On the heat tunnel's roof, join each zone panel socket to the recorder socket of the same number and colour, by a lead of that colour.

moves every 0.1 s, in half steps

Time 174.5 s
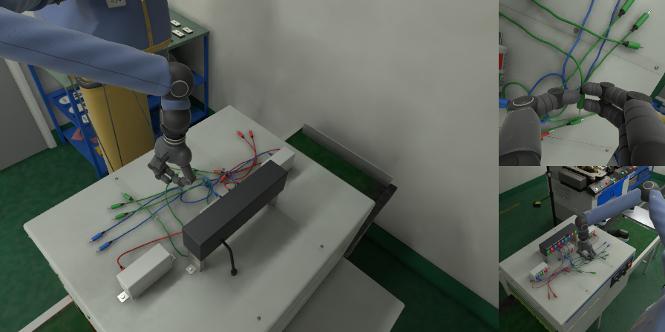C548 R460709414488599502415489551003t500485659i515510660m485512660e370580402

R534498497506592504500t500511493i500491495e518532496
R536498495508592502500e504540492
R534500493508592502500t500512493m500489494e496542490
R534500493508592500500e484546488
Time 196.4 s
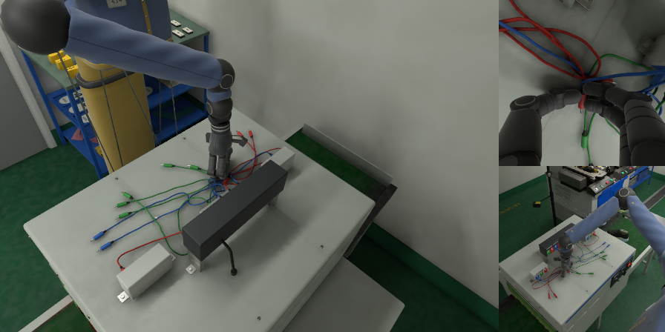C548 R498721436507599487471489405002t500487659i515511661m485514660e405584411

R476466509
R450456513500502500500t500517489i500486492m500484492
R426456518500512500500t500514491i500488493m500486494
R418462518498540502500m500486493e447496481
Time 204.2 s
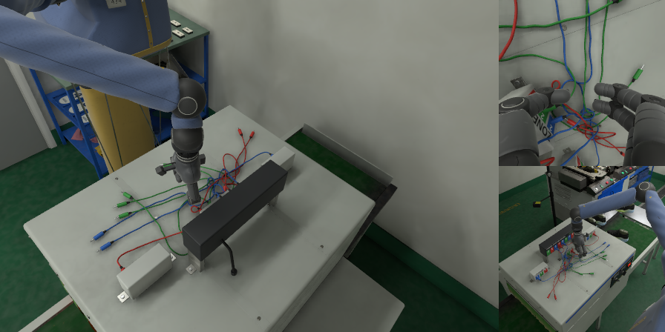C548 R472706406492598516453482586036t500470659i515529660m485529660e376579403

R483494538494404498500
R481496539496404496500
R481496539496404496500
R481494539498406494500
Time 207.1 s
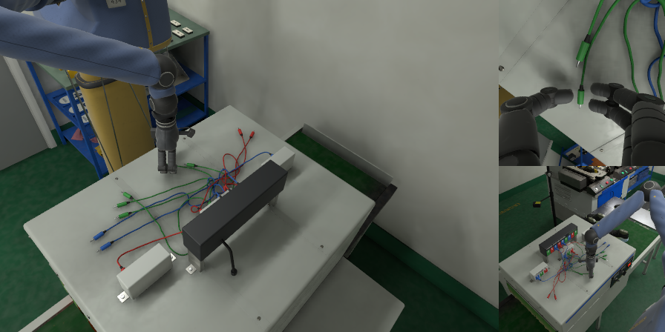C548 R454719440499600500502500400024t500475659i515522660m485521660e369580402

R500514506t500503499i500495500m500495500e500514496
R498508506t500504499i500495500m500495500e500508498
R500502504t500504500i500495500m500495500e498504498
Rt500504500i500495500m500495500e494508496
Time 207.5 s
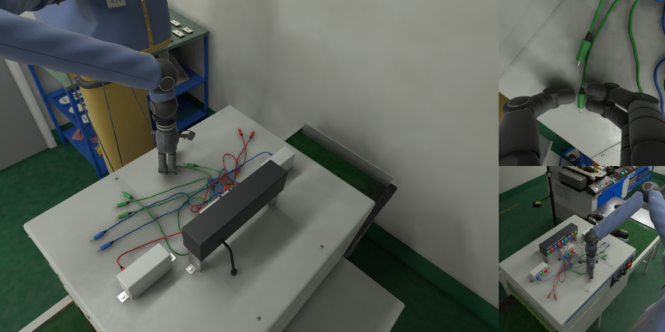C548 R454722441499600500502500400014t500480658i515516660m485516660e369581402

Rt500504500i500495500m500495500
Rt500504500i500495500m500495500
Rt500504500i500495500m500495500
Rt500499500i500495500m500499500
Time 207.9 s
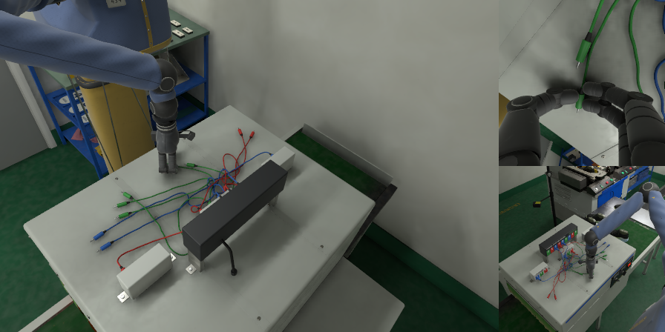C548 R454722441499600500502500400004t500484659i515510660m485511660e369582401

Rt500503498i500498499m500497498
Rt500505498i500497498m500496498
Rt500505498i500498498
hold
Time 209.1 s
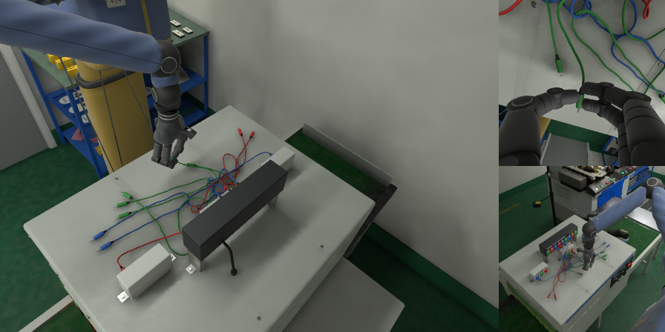C548 R457707434498600498457497410003t500484659i515509660m485511661e367574403

R521470461494594506500t500510495i500493496m500491496e518502502
R521472465496594506500e520504501
R521472465496594506500t500511494i500492496m500490495e522504501
R519474465496594506500e524494505
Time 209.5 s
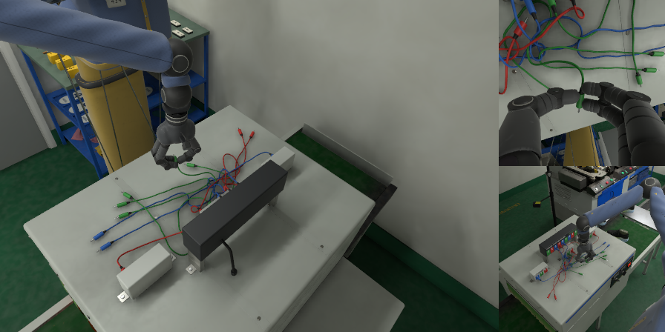C548 R462701425492600499407492465003t500485659i515509661m485511661e371573404

R519476467498594506500t500512493i500491495m500489494e526480511
R519478467498594506500e520490507
R519478465500594508500t500513492i500490494m500488493e514510500
R519480465502594506500e510502502
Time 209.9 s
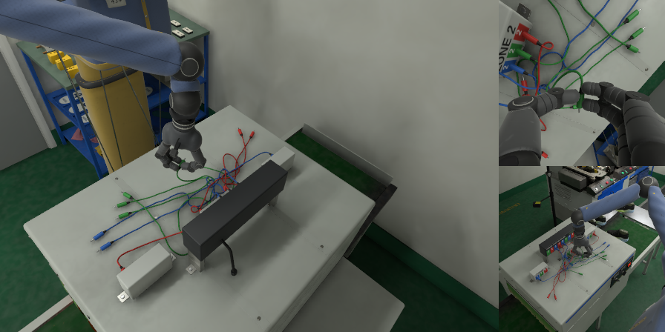C548 R466697418488599504404488524003t500485660i515508661m485511661e375571405

R519482463502592506500e506498502
R519482463502594504500t500514491i500489493m500487493e496514494
R521482465504594504500e486528488
R521484461506594502500t500515490m500486492
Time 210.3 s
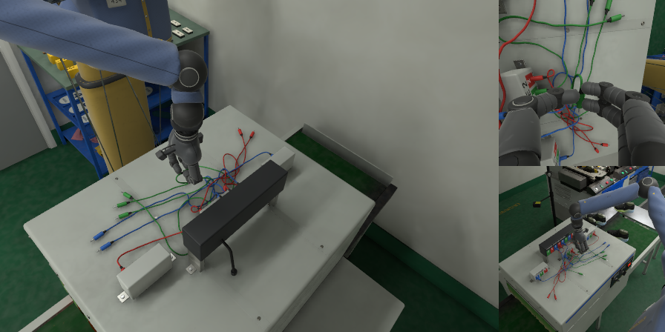C548 R471693409491598516448482584002t500485660i515508661m485511661e374573404

R523488461506594502500
R527492459506594500500t500516490i500488492m500485492
R531498459506594500500e474546485
R535508459504592498500e476546487
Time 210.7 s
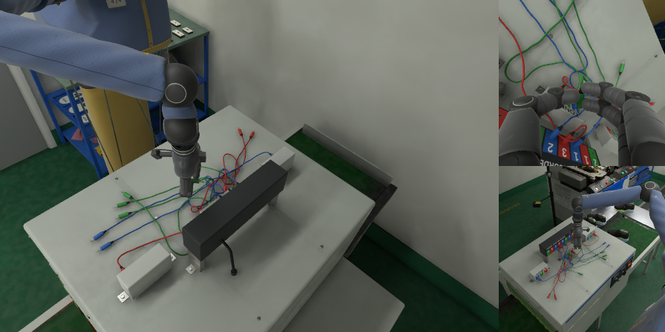C548 R476692401502597522504478597002t500485660i515508661m485511661e368582401

R541516459504588496500t500517489i500487492m500484491e480552487
R543522461502570496500
R541518463502546498500t500518488i500486491m500483490
R533514473500524498500
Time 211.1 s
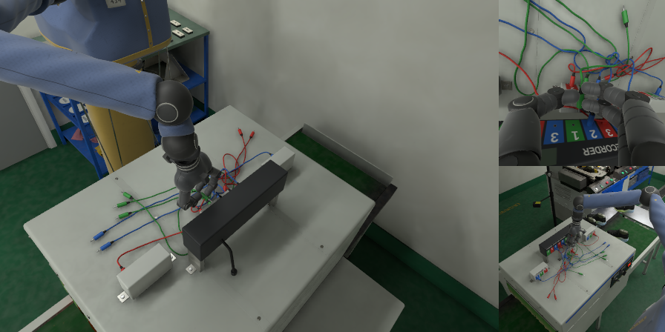C548 R486696391516597520557474578002t500485660i515508661m485511661e367590399

R524508483t500519487i500485490m500482490
R512500494
R504496498
R500496502t500521486i500484490m500481489
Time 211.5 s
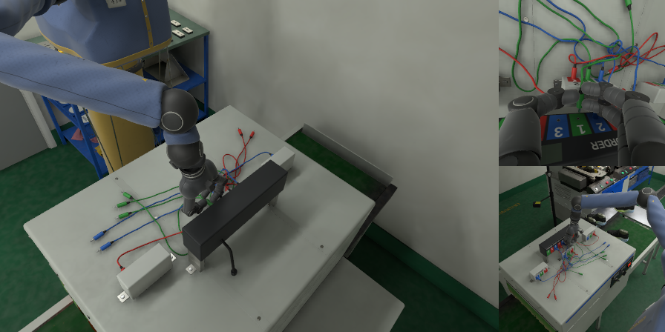C548 R489697388517597520560474575002t500485660i515508661m485511662e369591399

hold
Rt500522485i500483489m500480488
hold
hold
hold
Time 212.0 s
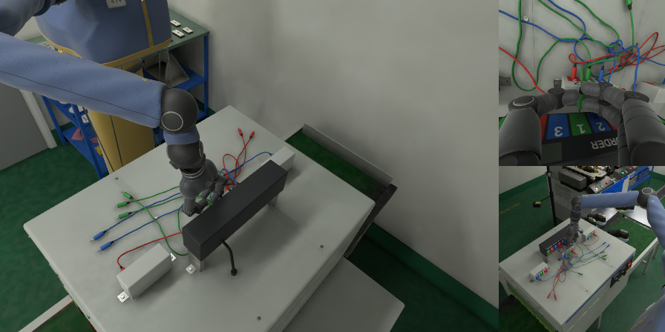C548 R489697388517597519560474576002t500485660i515508661m485511662e370591399

hold
hold
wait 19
R502496502500504498500
R506496500498510498500
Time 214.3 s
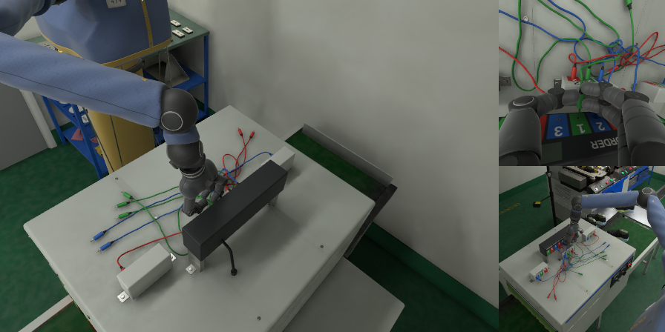C548 R489697387518596519561474575002t500485660i515508661m485511662e369592399

R508496500496514496500
R510496500498512496500
R508498498
R508498496
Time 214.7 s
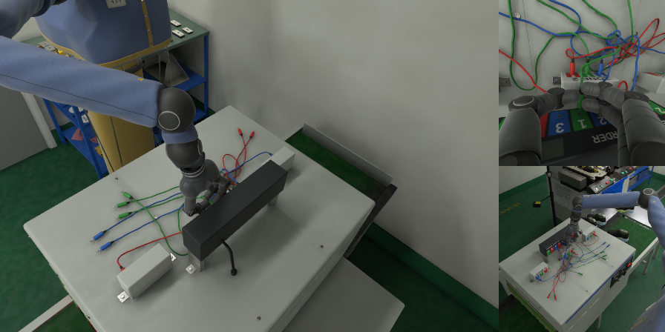C548 R491697386521596517566473571002t500485660i515508661m485511662e368593399

R508496496
R508496496
R508496496
R508496496
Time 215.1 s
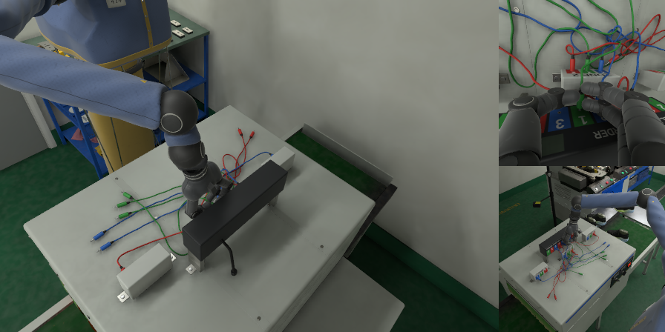C548 R493697385521596517566473571002t500485660i515508662m485511662e370593399

R508496496
R510498494
R512498494
R512496492
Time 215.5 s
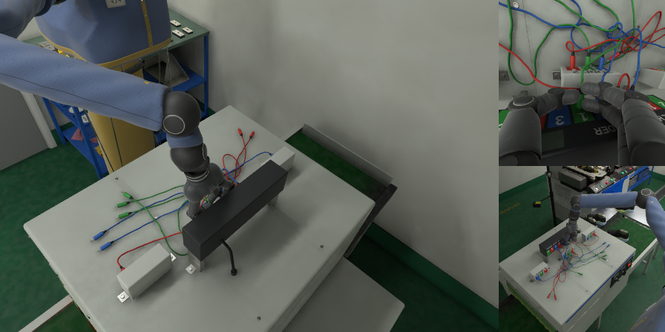C548 R494697384521596517566473571002t500485660i515508662m485511662e372593399

R512496492
R512496492498500500500
R514496490
R512498492
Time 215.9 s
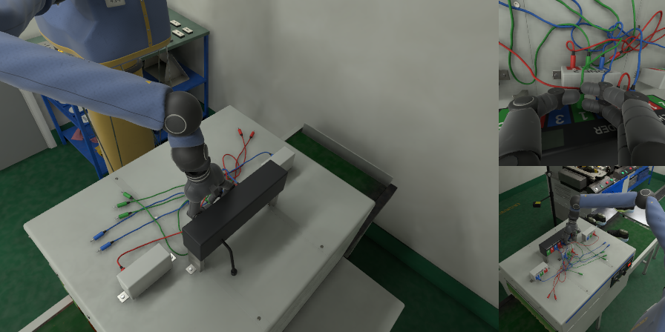C548 R494697383520596517566474571002t500485660i515508661m485511662e373593400

R508496496e506494502
R506496498
R504498500
R502496502
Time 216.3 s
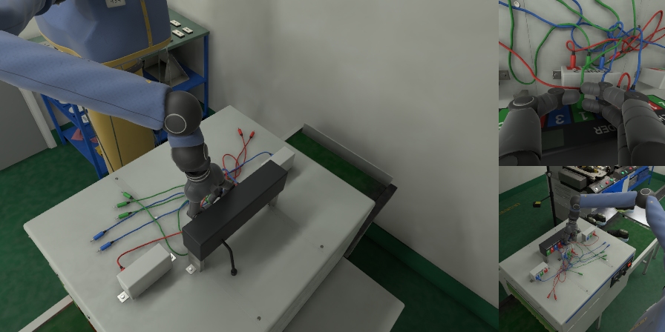C548 R494697383521596516566474571002t500485660i515508661m485511662e373592400

hold
hold
R500496504t500521485i500484488m500481488
R500496506t500511492i500495493m500491493
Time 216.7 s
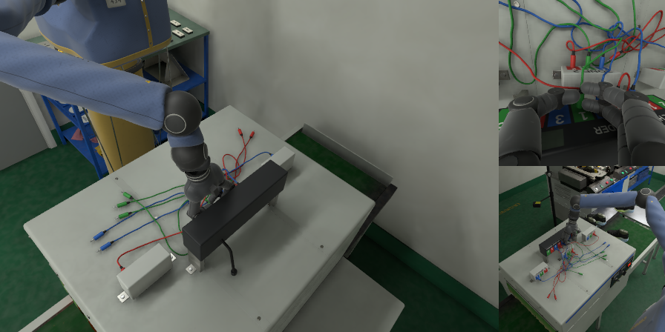C548 R494697383521596516566474571002t500485660i515508661m485511662e372592400

Rt500495498i500511498m500508497
R498496506t500485499i500517499m500514498
Rt500483501i500517500m500517500
R498492506t500488501i500514501m500513501
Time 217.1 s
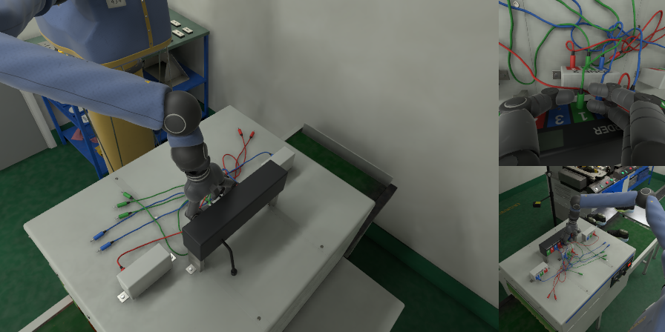C548 R494697384521596516566474571020t500477658i515519660m485519659e371592400

R494478506t500496500
R486462504500502500500i500503500m500502500
R456460495498516504500
R424466488496534506500
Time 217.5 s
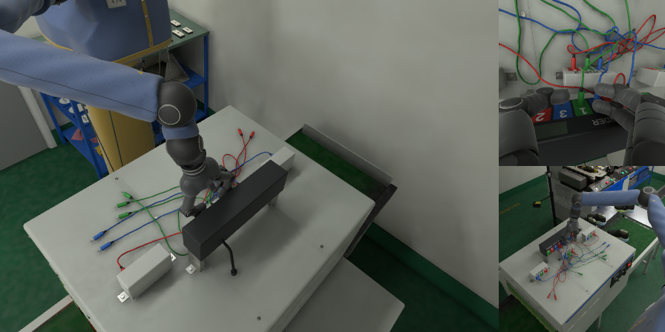C548 R492692384521597516567474570037t500469659i515528660m485529660e367590399

R399486481494552510500e420498494
R391506477494564514500e426504496
R395520475494574518500e444494499
R399524475497580520500e462482503
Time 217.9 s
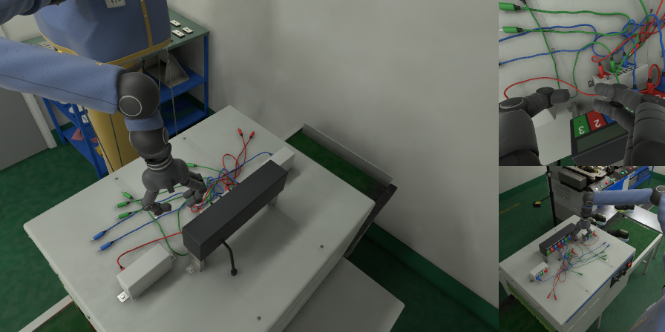C548 R471691378517598504591483538037t500469659i515528660m485529660e349589399

R399524475499586522500e476470507
R395524473503588522500e480482505
R393524473505586520500e482482504
R393526473508580518500e476496503
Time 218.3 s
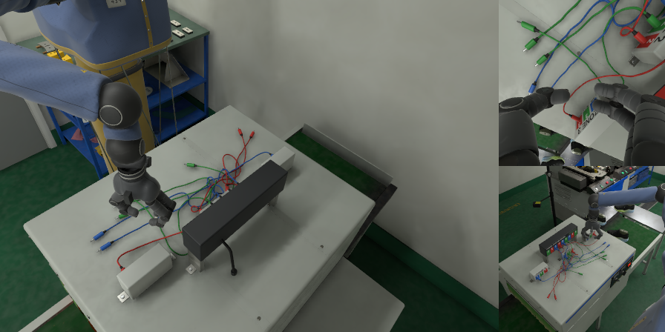C548 R449697372503600498597497478037t500469659i515528660m485529660e343584400

R395528471508572516500e470516499
R401534473508560514500e466530497
R419536478506540510500
R442538486504524506500
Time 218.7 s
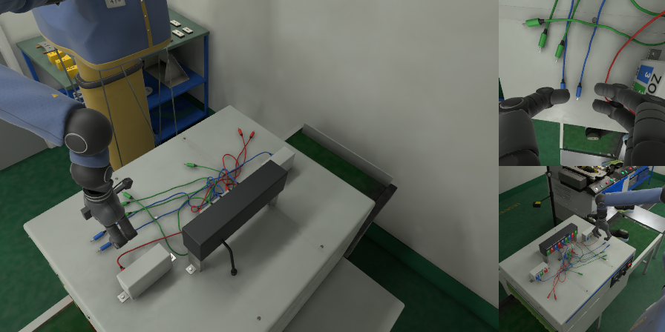C548 R425706365493600506573509433037t500469659i515528660m485529660e334588400

R468530495
R488524502
R498512504498500500500
R500504504
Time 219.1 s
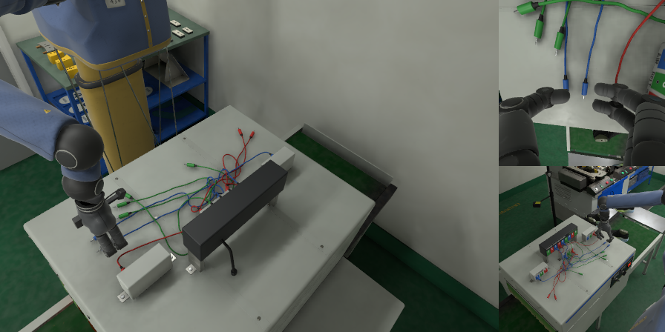C548 R421711364492599508570511430037t500469659i515528660m485529660e332591399

R500498502
hold
hold
hold
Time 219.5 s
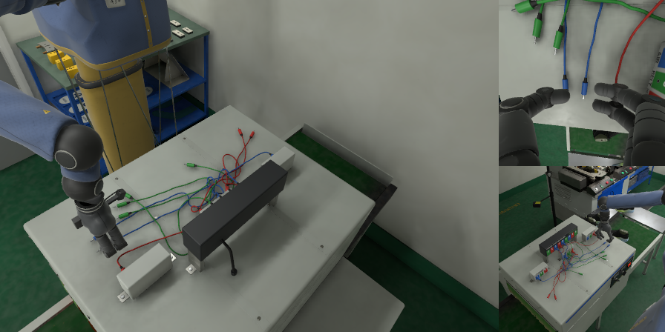C548 R421712363492599507570510429037t500469659i515528660m485529660e332591399

R504508506500502500500t500507500i500495500m500495500
R506520506
R508530504500502500500i500495500m500495500
R506532504500504500500t500503500i500495500m500495500
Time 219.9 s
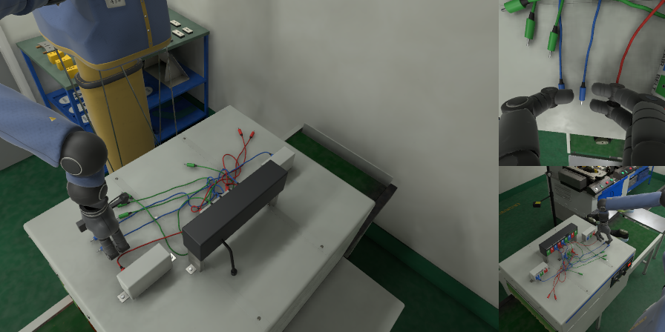C548 R422717364492599508569511428025t500476659i515523660m485524660e334593399

R504528504i500495500m500495500
R500520504t500502500i500495500m500495500e510508498
R498512504t500503499i500495500m500495500
R500504504t500504499i500495500m500495500
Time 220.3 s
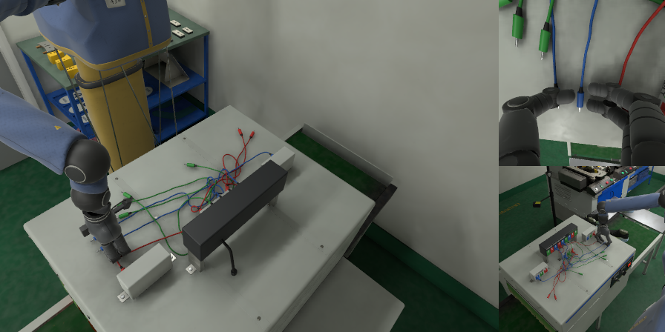C548 R422722364493599508568511428016t500479659i515517660m485518660e335595398

Rt500504500i500495500m500495500
R500498504t500504500i500495500m500495500
Rt500504500i500495500m500495500
Rt500504500i500495500m500495500
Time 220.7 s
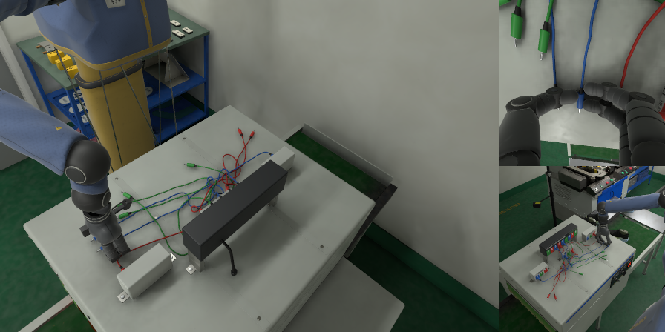C548 R422722364493599508568511428006t500483659i515512660m485512660e335595398

Rt500504500i500495500m500495500
Rt500499500i500495500m500500499
Rt500504498i500497499m500497498
Rt500512493i500492495m500490495
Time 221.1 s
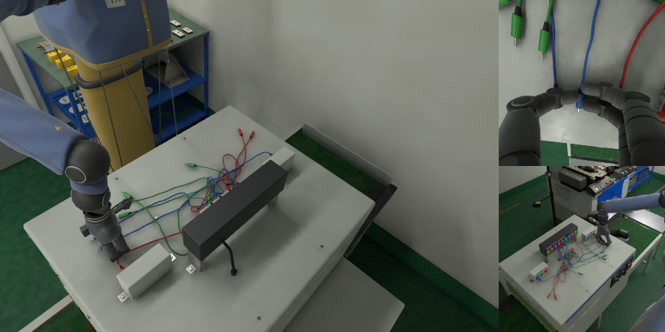C548 R422722364493599508568511428003t500484659i515508660m485511660e335595398

hold
Rt500512493i500492495
Rt500513492i500491494m500489494
Ri500490494m500488494
Rt500514492
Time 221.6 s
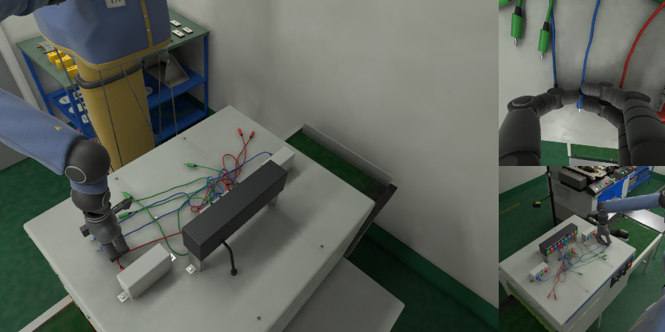C548 R422722364493599508568511428003t500485659i515508660m485511661e335595398

hold
Rt500515491i500489493m500487493
hold
Rt500516490i500488492m500486492
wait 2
Rt500517489i500487492m500484492
